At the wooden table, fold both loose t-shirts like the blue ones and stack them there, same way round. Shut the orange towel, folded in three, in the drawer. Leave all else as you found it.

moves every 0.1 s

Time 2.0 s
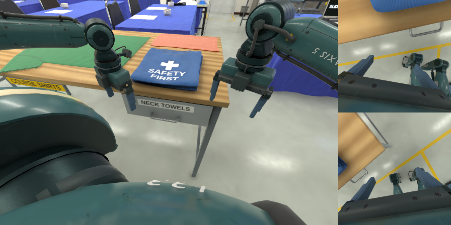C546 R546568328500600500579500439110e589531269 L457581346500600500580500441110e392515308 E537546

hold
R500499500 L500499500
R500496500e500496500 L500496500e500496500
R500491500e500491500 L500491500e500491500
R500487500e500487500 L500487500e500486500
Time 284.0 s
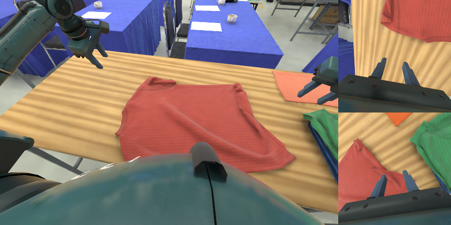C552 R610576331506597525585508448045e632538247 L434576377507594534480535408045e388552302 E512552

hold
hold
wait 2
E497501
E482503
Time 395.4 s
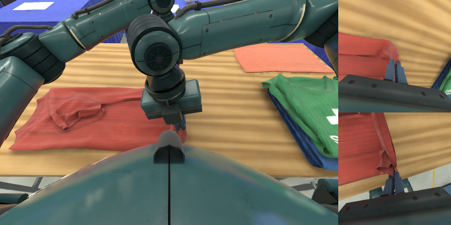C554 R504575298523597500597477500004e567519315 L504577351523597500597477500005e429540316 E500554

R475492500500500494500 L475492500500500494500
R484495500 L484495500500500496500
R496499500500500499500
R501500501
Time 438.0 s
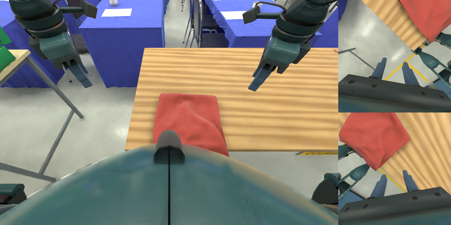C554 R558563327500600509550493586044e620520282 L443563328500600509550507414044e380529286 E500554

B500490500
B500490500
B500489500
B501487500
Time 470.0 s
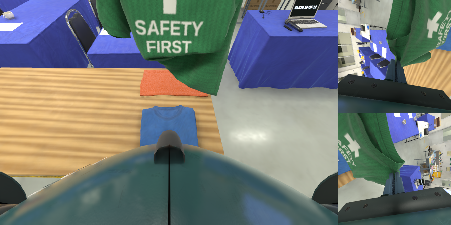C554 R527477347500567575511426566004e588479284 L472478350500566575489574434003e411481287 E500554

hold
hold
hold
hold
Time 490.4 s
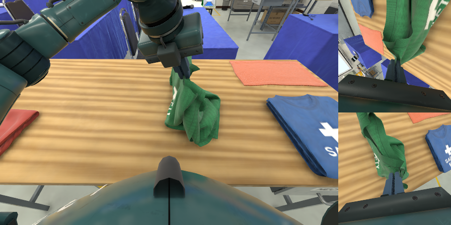C548 R507548328533589532594472479004e563486297 L507549384559574531420557518003e426530314 E500548

R485522500497500499500 L485522500498498502500
R486521500 L486520500498499502500
R492513500499500500500 L491514501e492503497
hold
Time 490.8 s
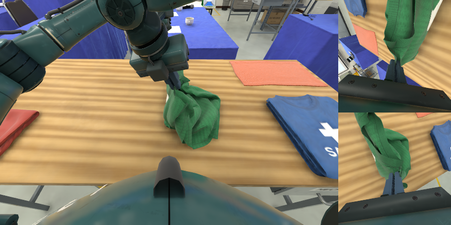C548 R503555328534589529594471480004e557489300 L502557384558576530418556516003e422534313 E500548

L501499499500499500500
hold
hold
hold
hold
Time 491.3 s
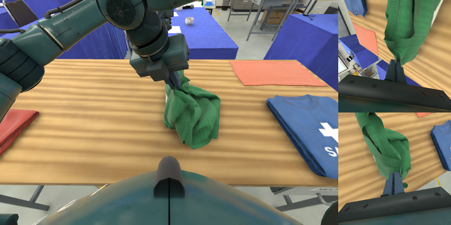C548 R503555328534589529594471480004e557489300 L503556384558576531418556515003e421533313 E500548

hold
hold
B500501500
B500504500
R499500500 B500507500
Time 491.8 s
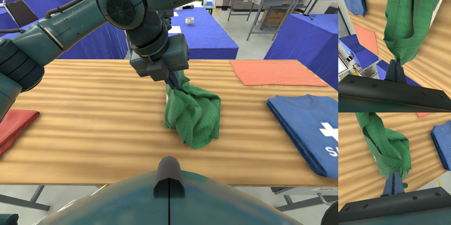C548 R503555328534589529594471480004e557489300 L503556384557576531418556515003e422533313 E500548

B500511500
B501515500
B501518500
B501521500
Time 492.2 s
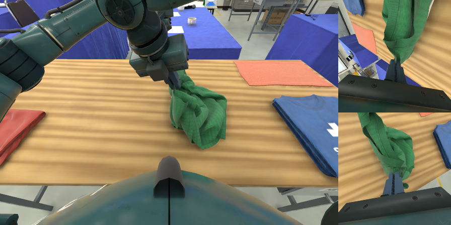C548 R502555328534589529594471480004e558489300 L503556384558576531418556515003e423533313 E500548

B500525500
B501528500
B501530500
B501532500
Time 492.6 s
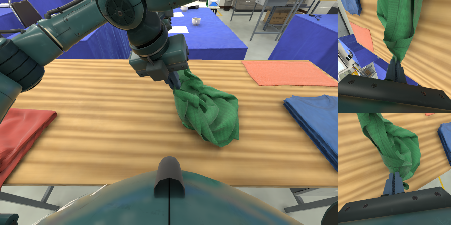C548 R502555328534589529594471480004e558489300 L503556384558576531418556515003e423533313 E500548

B501534500
B501535499
R500500500 B501537499
B501538500
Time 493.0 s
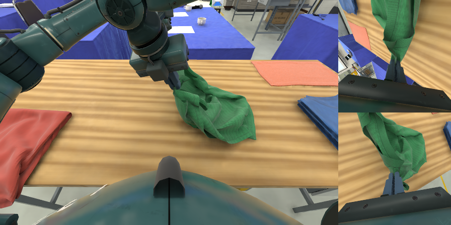C548 R502555328534589529594471480004e559489300 L503556384558576531418556515003e423533313 E500548

B501538500
B501538500
B501538500
B501537500
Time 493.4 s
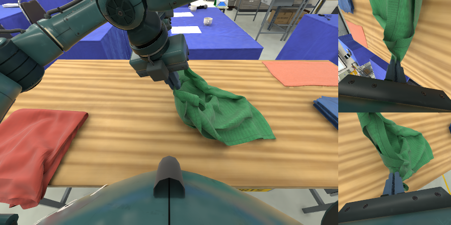C548 R502555328534589529594471480004e559489300 L503556384558576531418556515003e423533313 E500548

B501536500
B501534500
B501532500
B501530500
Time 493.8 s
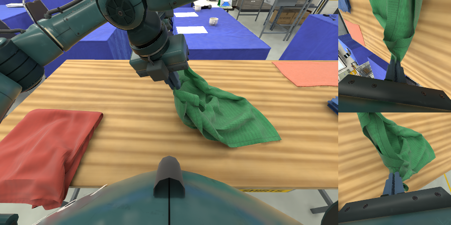C548 R502555328534589529594471480004e559489300 L503556384558576531418556515003e423533313 E500548

B501528500
B501526500
B501522500
B501519500
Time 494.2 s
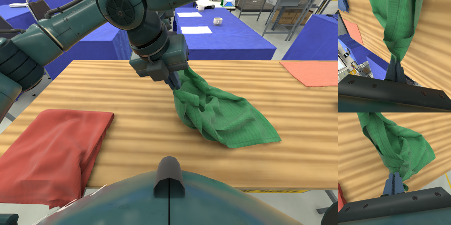C548 R503555328534589529594471480004e557489300 L503556384558576531419556515003e422533313 E500548

B500516500
B500512500
B500508500
B500504500
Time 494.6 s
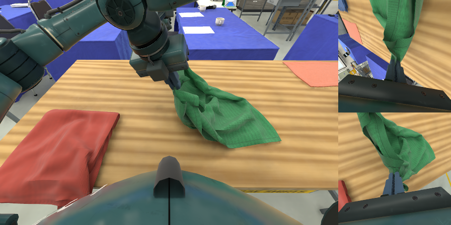C548 R502555328534589529594471480004e557489300 L503556384558576531418556515003e422533313 E500548

hold
hold
hold
hold
hold
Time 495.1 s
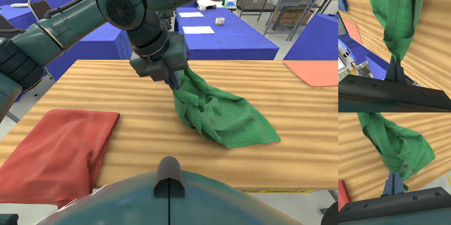C548 R502555328534589529594471480004e557489300 L503556384558576531418556515003e421533313 E500548

hold
R490507500 L490507500499499501500
R481515500499500499500 L481515500499498502500
R477519500 L477519500498498502500
